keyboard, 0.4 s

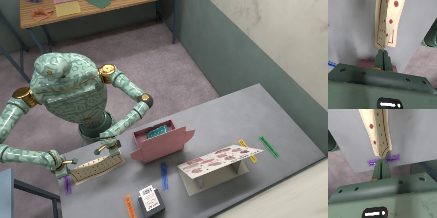R -529 1108 298, 0 100 -1, 42 -1 -91, 2. L -276 1107 414, -1 100 0, -41 0 91, 2. Base. Camera 2039, 1 84 55, 100 -1 0

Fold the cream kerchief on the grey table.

R> d16 r30 s14 k2 q6 l1 x2 L> d4 r30 w8 k1 q6 l1 x2
